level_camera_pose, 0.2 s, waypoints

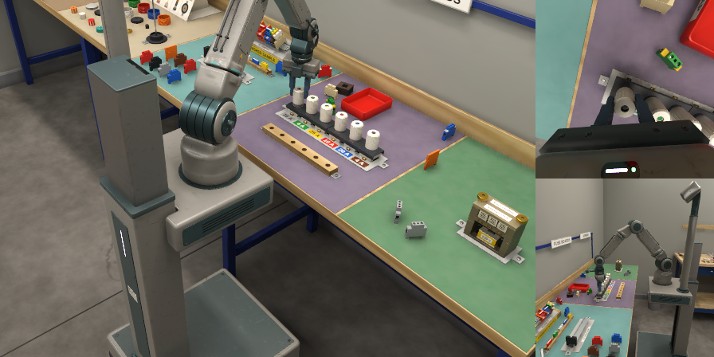R 128 888 1586, 0 100 1, 92 0 -39, 36. Base. Camera 968, 2 62 79, 100 -3 0
R532722647500600501592500461036 B500500500

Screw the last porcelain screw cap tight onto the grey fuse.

R532722646500600501560501420028
